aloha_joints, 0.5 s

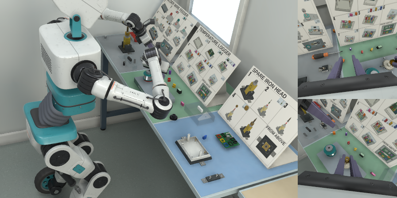R joints 70 36 -65 116 -122 78 37, 518 -41 109, 49 37 -79, 60 -80 0, 18. L joints 88 42 -80 106 -118 78 56, 585 146 131, 56 -10 -82, -18 -98 0, 38. Torso joints 278. Base. Camera -410 -1479 1172, 42 70 -58, 88 -46 9
[1.536, 0.725, -1.398, 1.858, -2.052, 1.367, 0.970, 0.29, 1.227, 0.625, -1.140, 2.029, -2.136, 1.358, 0.647, 0.14, 0.278, 0.000, 0.000, 0.000]

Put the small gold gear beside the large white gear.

[1.536, 0.725, -1.397, 1.859, -2.051, 1.366, 0.969, 0.29, 1.219, 0.545, -1.202, 1.989, -2.202, 1.333, 0.691, 0.00, 0.277, 0.000, 0.000, 0.000]
